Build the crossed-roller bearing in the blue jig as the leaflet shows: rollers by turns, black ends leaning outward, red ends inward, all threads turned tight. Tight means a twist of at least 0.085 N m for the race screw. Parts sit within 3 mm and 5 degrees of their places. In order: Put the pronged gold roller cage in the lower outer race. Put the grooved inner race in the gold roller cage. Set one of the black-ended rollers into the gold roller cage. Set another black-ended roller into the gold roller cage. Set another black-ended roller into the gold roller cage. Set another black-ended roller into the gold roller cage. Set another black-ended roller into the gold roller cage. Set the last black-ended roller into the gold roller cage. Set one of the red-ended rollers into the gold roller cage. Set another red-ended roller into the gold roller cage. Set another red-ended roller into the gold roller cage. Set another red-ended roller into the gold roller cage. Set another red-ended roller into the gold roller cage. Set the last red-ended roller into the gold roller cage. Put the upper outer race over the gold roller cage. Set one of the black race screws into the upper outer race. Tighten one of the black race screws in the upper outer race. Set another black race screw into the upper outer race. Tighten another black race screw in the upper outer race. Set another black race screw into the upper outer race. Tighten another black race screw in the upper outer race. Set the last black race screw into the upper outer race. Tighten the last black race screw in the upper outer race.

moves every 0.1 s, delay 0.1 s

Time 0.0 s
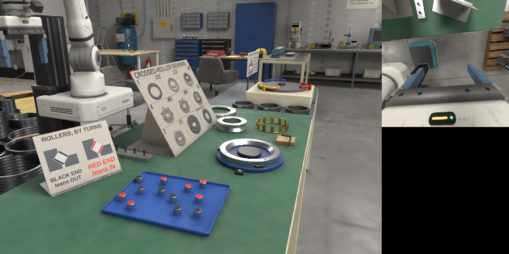C519 R380528465500600500459500409110e383435553

hold
R500497500
R500490500e500491500
R500482500e500482500
R500476500e500477500
R500474500e500478501
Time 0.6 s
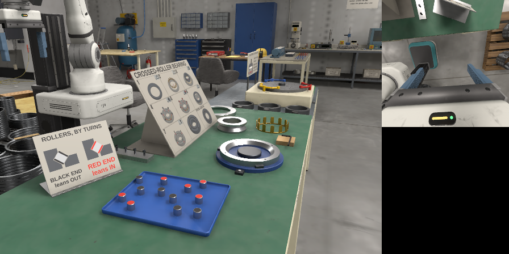C519 R380522465500600500459500409110e383431553

R500476500e500479501
R500481500e500480499
R500489500e500482497
hold
hold
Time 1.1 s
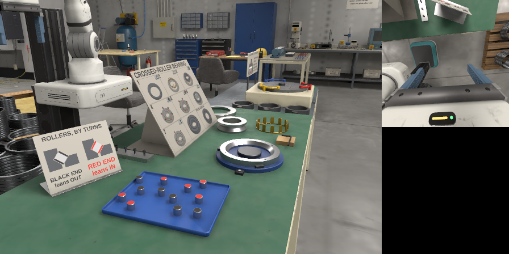C519 R380513465500600500459500409110e383421553

hold
hold
hold
B503500498
B510500494
B520500487
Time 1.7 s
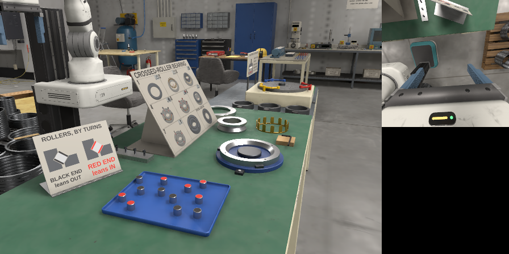C519 R380513465500600500459500409110e384420553

B530499478
B539499469
R500500499 B545499464
B548499460
B549498457
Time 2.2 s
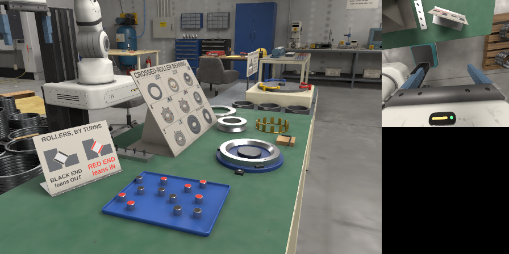C519 R390513457500600500455500411110e397420545

B546498458
B540498461
R499500501 B532497467
B522497475
B511496487
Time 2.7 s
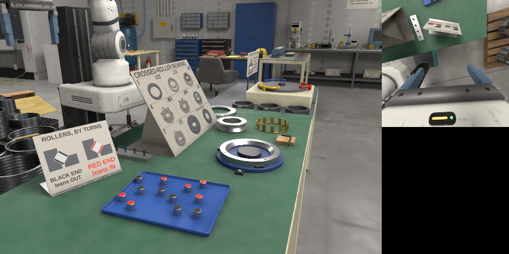C519 R397513447500600500445500416110e413420533

R500500501
hold
hold
hold
R509501504500500500472 B500500500
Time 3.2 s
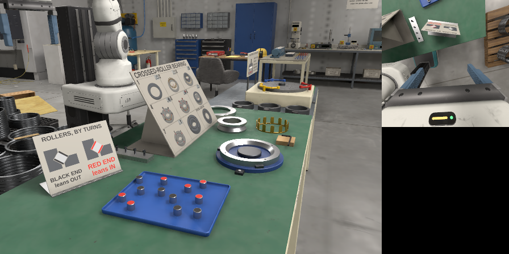C519 R397513446500600500444500417110e415420532

R518501509
R532502515500501500500
R542502519
R548503522500501500500
R549504524
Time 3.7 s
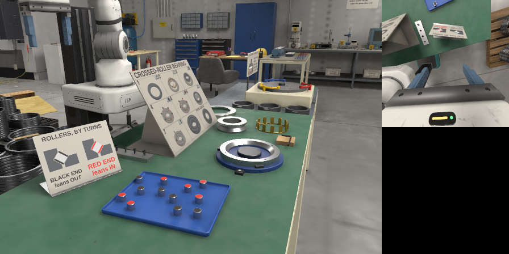C519 R409514452499600500443499418083e418419538

R550505524500501500500
R551505523
R551506523501501499500
R550508524501502499500
R550510524
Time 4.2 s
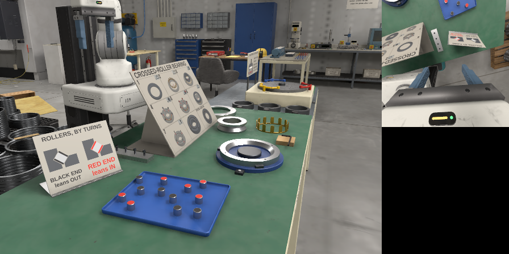C519 R436516464499600500442499419082e421418548

R550512524500501499500
R549514524500501499500
R548515523
R548517523500501499500
R548519523500502499500
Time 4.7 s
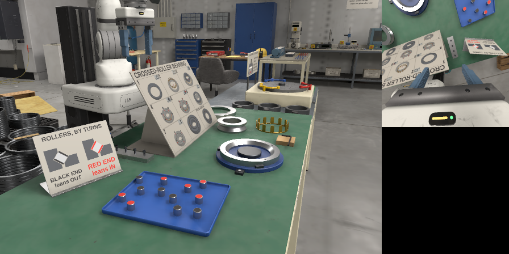C519 R462523477499600499440499420082e423418549

R548521523
R547521523501501500500
R547521523501501500500
R548521523
R547522523500501499500
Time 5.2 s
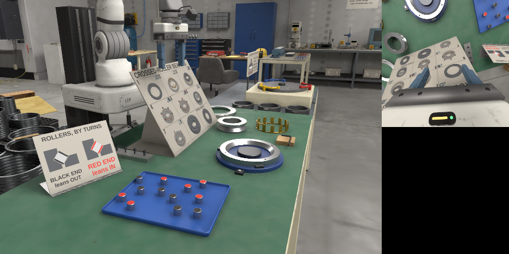C519 R487534490499600500438499422082e433419542

R547522523500502499500
R548521523
R548521523
R548522523500501499500
R548522522
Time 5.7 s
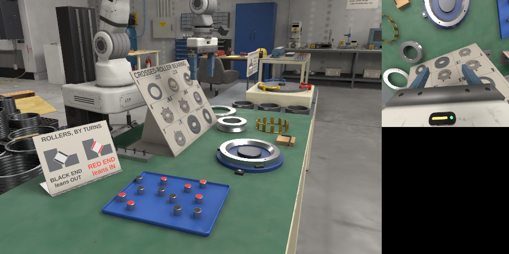C519 R512545503499600499436499423082e451424537

R548522522501501499500
R548523522501502500500
R547524522
R547524522500501499500
R547524522500501499500
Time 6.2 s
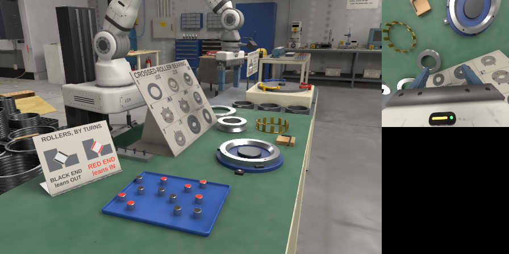C519 R536557515499600500434499425082e472434537

R546525521500501499500
R546527520500501499500
R546528520500501499500
R546528520500501499500
R545528519500501500500
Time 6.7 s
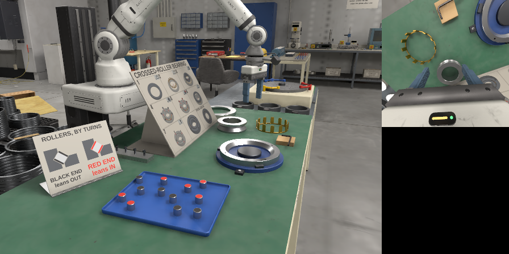C519 R560571527499600500433499426082e492449540

R542529518500501500500
R536530515501501499500
R523527509
R510521504500501499500
R502511501
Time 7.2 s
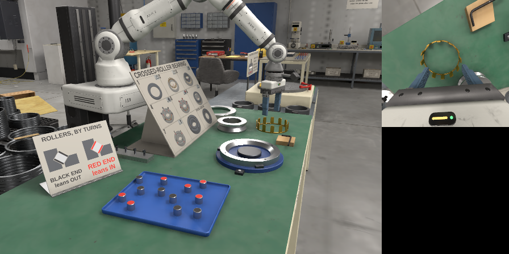C519 R580586535499600500431500427082e507469544

hold
hold
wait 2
R500500500
hold
hold
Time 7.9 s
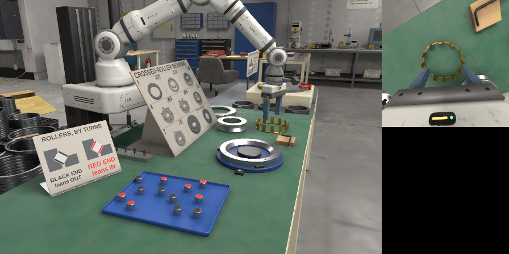C519 R580589536500600500431500428082e508471544

R503505502
R505511504500501500500
R504515504
R503514502500501500500
R501513500
